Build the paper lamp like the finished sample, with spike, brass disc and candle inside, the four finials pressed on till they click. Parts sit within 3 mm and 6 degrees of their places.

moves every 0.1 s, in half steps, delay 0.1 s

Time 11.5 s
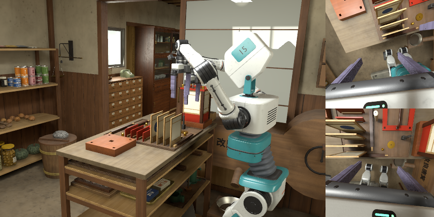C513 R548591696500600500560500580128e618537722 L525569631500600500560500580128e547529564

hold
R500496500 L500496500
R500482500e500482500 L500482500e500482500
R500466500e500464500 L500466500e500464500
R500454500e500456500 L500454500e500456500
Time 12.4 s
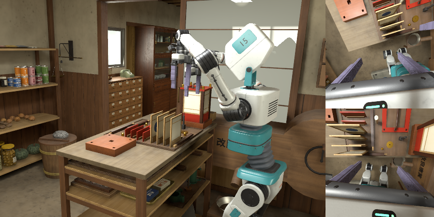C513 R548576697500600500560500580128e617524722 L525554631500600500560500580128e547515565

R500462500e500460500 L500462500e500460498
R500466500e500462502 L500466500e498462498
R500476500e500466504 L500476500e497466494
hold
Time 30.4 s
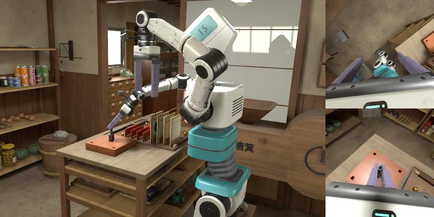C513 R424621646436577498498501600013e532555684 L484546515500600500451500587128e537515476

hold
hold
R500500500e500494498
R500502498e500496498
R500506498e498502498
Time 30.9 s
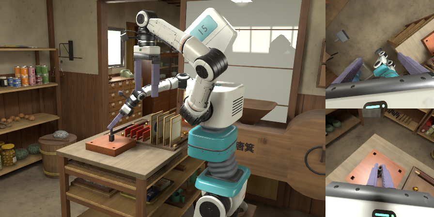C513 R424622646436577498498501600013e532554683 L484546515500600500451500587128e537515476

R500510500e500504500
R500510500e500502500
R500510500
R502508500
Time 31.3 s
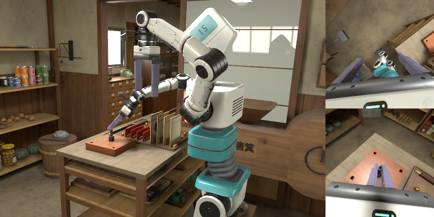C513 R424624646436577498498501600013e532555683 L484546515500600500451500587128e537515476

R502508500
R500508500
R500510500
R500510500
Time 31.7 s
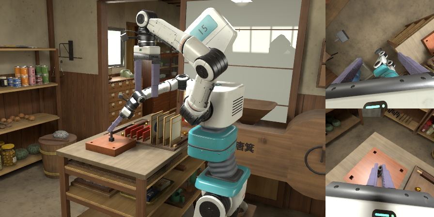C513 R424626646436577498498501600013e531556683 L484546515500600500451500587128e537515476

R502510500
R502508500
R500508500
R500510500
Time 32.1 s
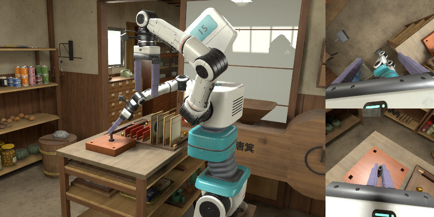C513 R424628646436577498498501600013e531558683 L484546515500600500451500587128e537515476

R500508500
R502504500
hold
hold
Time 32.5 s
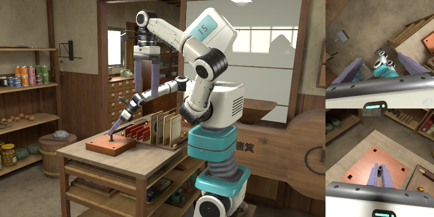C513 R424630646436576498498501600013e531558683 L484546515500600500451500587128e537515476

R510500495
R517500490
R525500485
R530500483
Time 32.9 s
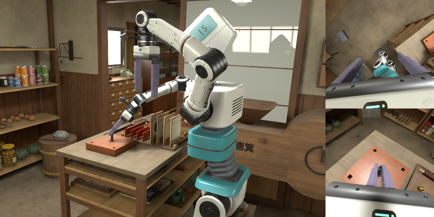C513 R426630646434576499498500600013e532558684 L484547515500600500451500587128e537515476

R532500481
R532500479500498498500e507486505
R530498481
R524498483
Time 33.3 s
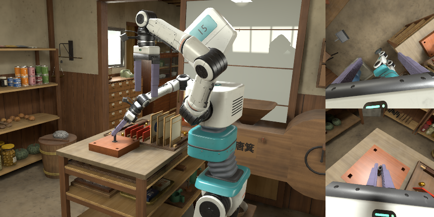C513 R432630643435576499498499600013e533556686 L484547515500600500451500587128e537515476

hold
R507498491
hold
hold
R500498500500500500500
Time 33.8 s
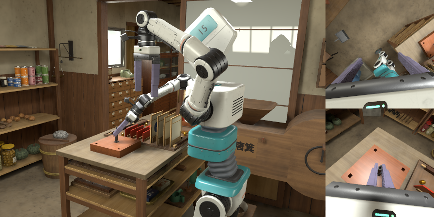C513 R433630642435576499498499600013e534556686 L484546515500600500451500587128e537515476

hold
hold
hold
R500500500500500500515
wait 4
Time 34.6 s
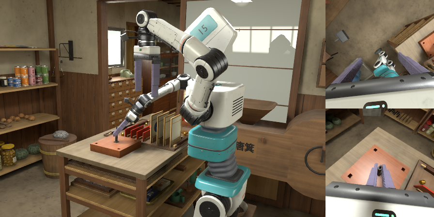C513 R433630642435576499498499600028e534556686 L484546515500600500451500587128e537515476

hold
R502498500
R502480498498500500500
R502456498498500498500
R509432509498502496500
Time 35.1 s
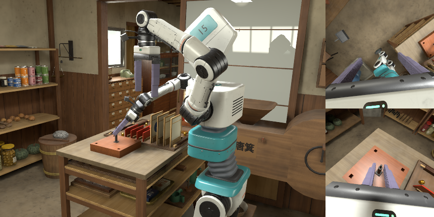C513 R433625642435576499498500600028e535553686 L484546515500600500451500587128e537515476

R517418524497504494500e528454515
R531420551493510493500e543456530
R548434575489514487500e557466542
R562460594486518483500e563480548
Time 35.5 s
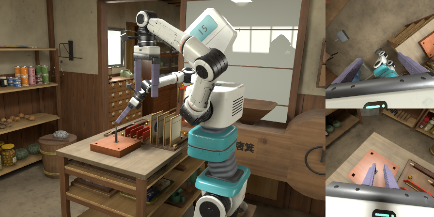C513 R440608652440580499505505600028e544545693 L484546515500600500451500587128e537515476

R571484601486522481500e565492548
R575502601486526481500
R579512598486526479500
R584522596486528479500
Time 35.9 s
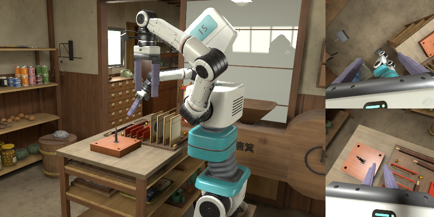C513 R456607674452587500524514596028e558545703 L484546515500600500451500587128e537515476

R588528591486530479500e566510533
R593532585486532479500e565508527
R595532579486534479531e563512524
R600534574486536479500e565516521
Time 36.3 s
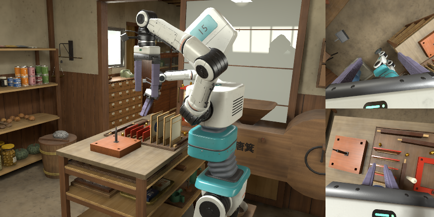C513 R476614693465594499549519585028e573548710 L484547515500600500451500587128e537515476

R605534568484536480500e564514518
R609532559482538478500
R610526555480542478500
R608520551475542476500
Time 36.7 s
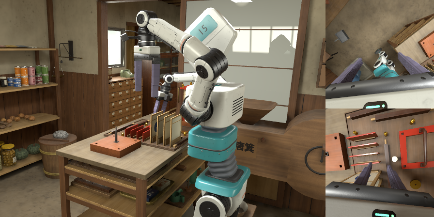C513 R500620707479598494574520564059e589552713 L484546515500600500451500587128e537515476

R603516546473540477500
R597514540471538477500
R590512535469538477500
R585512529469536477500e528510499
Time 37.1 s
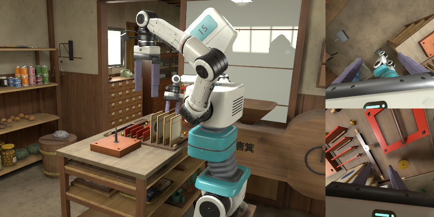C513 R521624716491597477592516535059e600557714 L484546515500600500451500587128e537515476

R579516526469534477500
R569524523471530477500
R560536518474526479500
R544546514480518484500
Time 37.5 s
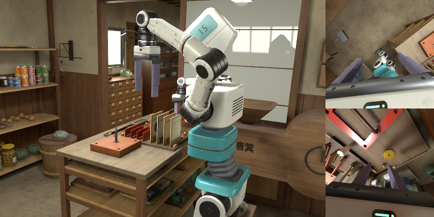C513 R537629721499590457599505509059e603560714 L484546515500600500451500587128e537515476

R529554509487512489500
R517552504491506493500
R508544501
R502526500500502500500
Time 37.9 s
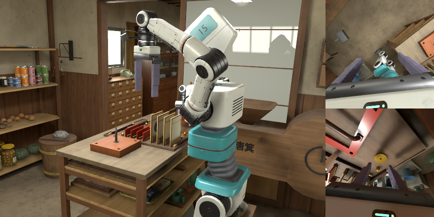C513 R541640722502586450600500503059e600563715 L484546515500600500451500587128e537515476

hold
hold
R498500500
hold
hold
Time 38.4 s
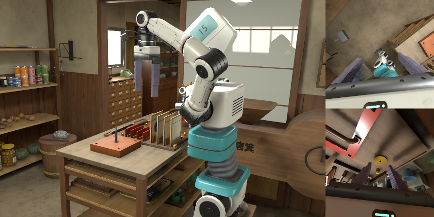C513 R541641722501587450600500503059e601564715 L484546515500600500451500587128e537515476

R500516500
R500532500
R500532500
R498524500500500500460
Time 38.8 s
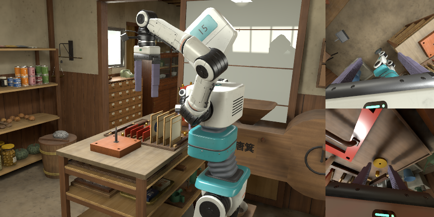C513 R541646722501587450600500503059e599565715 L484546515500600500451500587128e537515476

R500512500500500500460
R500504500500500500460
R500500502500500500460
R500500502500500500490
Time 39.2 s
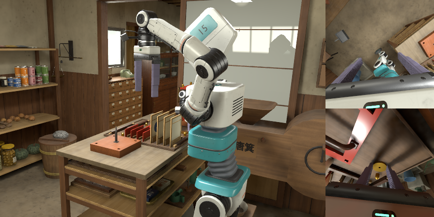C513 R541647722501586450600500503048e599566715 L484546515500600500451500587128e537515476

R500500500500500500490
R500498500500500500490e500492498
R500480500
R498456500
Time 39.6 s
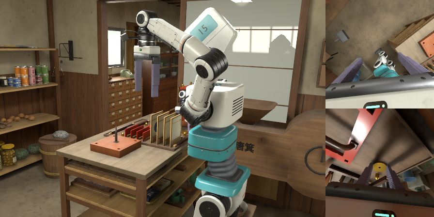C513 R541646722501587450600500503048e599565715 L484546515500600500451500587128e537515476

R490430499502500500500
R480412498502502500500
R453404495502504500500
R429404489504508498500e454462499
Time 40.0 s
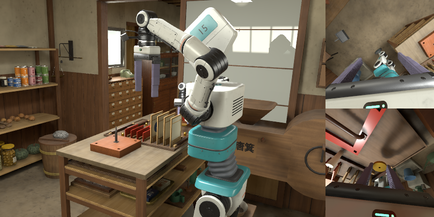C513 R536628722500587451600500501048e599560715 L485546515500600500451500587128e537515476

R404420484506512497500e435458495
R389438477508514499500
R380458470506514501500
R376470465506514501500
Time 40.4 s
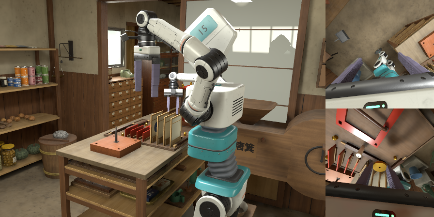C513 R513614717497590456600499491048e582553713 L484546515500600500451500587128e537515476

R377482456506516501500
R378486448504516504500e417484472
R383490442502516504500
R387490435502516504500
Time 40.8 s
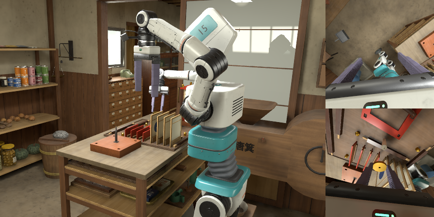C513 R486611706491591460598500480048e562550707 L484546515500600500451500587128e537515476

R394492425500516502500
R399490416498516502500e433494457
R406490409498514504500e437490456
R410490403498514504500e443494454
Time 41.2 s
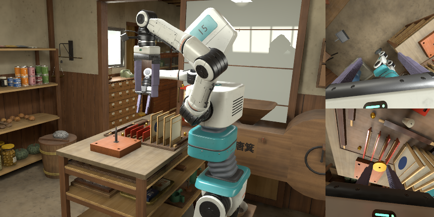C513 R464609688486591461595502469048e547549697 L484546515500600500451500587128e537515476

R417492398496514502500e447498451
R423494395494514503500e449502451
R429496395494514503500e455502450
R437500398494512503500e457504450
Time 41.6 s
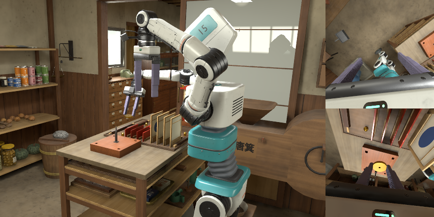C513 R447608665480589459591501459048e535549685 L484546515500600500451500587128e537515476

R446502407492510503500e463506454
R457506418492508503500
R467514433494508501500
R477518448496506500500
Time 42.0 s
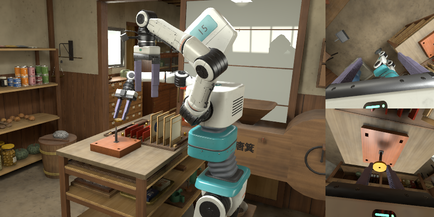C513 R437610646477587457588500453048e528551676 L484546515500600500451500587128e537515476

R487524469
R495526488
R498516498
hold
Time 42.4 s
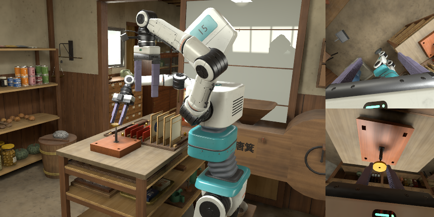C513 R435614642476587456587500452048e526554674 L484546515500600500451500587128e537515476

R502500500
hold
hold
hold
hold
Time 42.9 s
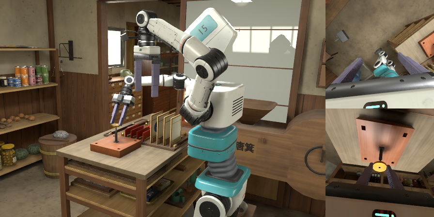C513 R435614642476587456588500452048e526554675 L484546515500600500451500587128e537515476

R503500506502500498500
R505502510504500498500
hold
hold
hold
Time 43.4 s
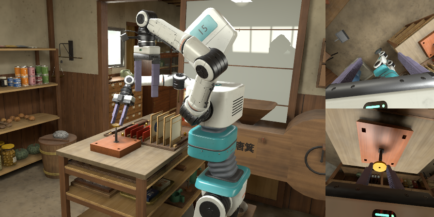C513 R436615643477588458588500452048e526554674 L484546515500600500451500587128e537515476

R500500500
R502502500500500498500
R502506500
R500508500
R500510500
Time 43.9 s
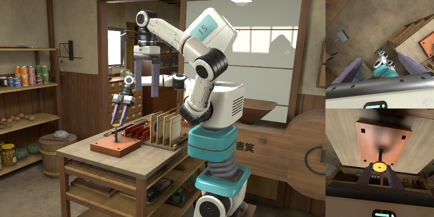C513 R436616643478588458588499452048e526554674 L484546515500600500451500587128e537515476

R500508500
R500508500
R500508500
R500510500
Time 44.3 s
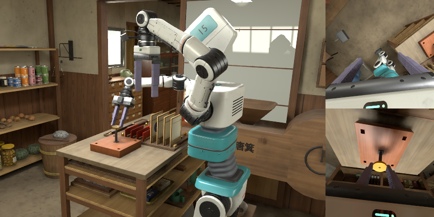C513 R436618643478588458588499452048e526555674 L484546515500600500451500587128e537515476

R500510500
R500510500
R500508500
R500508500
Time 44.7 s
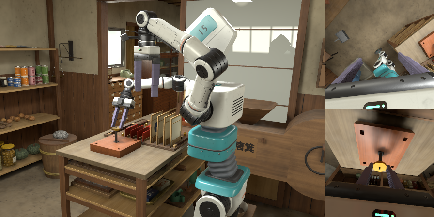C513 R436620643478588458588499452048e526557674 L484546515500600500451500587128e537515476

R500508500
R500508500
hold
hold
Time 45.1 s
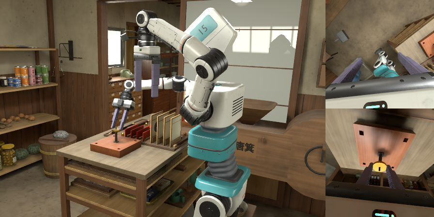C513 R436622643478588458588499452048e526557675 L484546515500600500451500587128e537515476

R500502500500500500515
hold
hold
hold
R502488504
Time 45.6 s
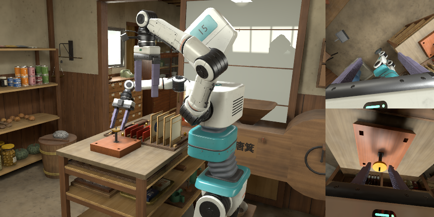C513 R436622643478588458588499452063e526557675 L484547515500600500451500587128e537515476

R507466507
R521456526e527464527
R544466554496500502500e549466561
R560482574494500503500
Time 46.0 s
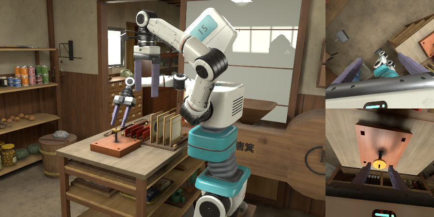C513 R439615647477588458588499452063e531552682 L484547515500600500451500587128e537515476

R567494582492500503500
R569500579494500503500
R569504581494500503500e571504563
R567508582494498503475e568506551
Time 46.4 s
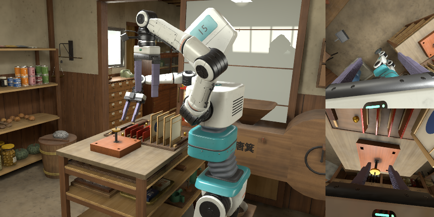C513 R454614665474585454587500451063e548551699 L484546515500600500451500587128e537515476

R567510582494498503500
R567510582494498503500
R567510582494500503500
R567510582494500503500e559514528
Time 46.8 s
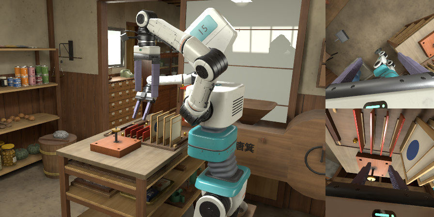C513 R468616683472582450588500452046e563555708 L484546515500600500451500587128e537515476

R569512581494498501500e550512521
R565510580494500503500
R562510576494500503500
R558508570
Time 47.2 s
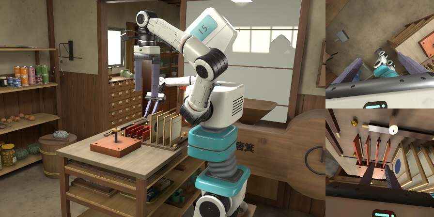C513 R483618701470579446588500452038e574559712 L484546515500600500451500587128e537515476

R551508561496500500500
R539506548496500502500
R532506537
R521502526
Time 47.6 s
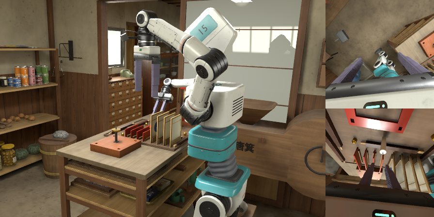C513 R493620713469577444588500452038e579562713 L484546515500600500451500587128e537515476

hold
hold
R500502500
hold
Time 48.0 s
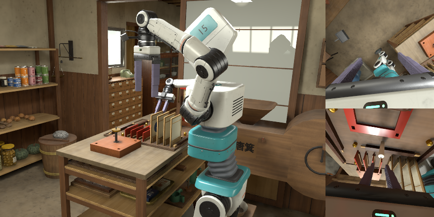C513 R495620716469577444588500452038e579562713 L484546515500600500451500587128e537515476

R500510500498500500500e498498498
R500526498
R500538498
R500542500
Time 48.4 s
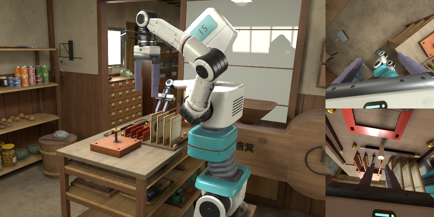C513 R495624716469576443588500452038e578563713 L484546515500600500451500587128e537515476

R500536500
R500528500
R500518500
hold
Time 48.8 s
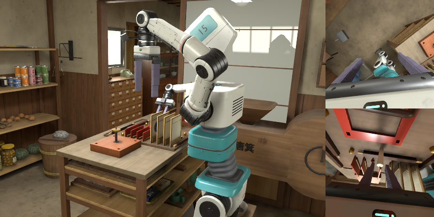C513 R495631716469576443588500452038e577566713 L484546515500600500451500587128e537515476

hold
R500500500500500500495
hold
hold
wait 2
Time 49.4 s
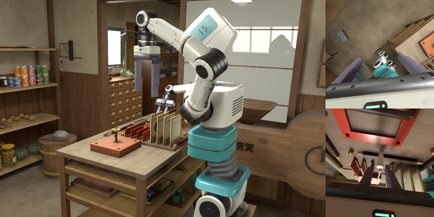C513 R495632716469576443588500452033e577566713 L484546515500600500451500587128e537515476

R500500500500500500495
hold
R500500500500500500495
hold
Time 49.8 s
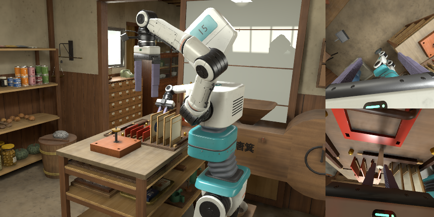C513 R495632716469576443588500452023e577566713 L484546515500600500451500587128e537515476

R500500500500500500495
hold
R500500500500500500495
R500496500
R500480500
R498460498
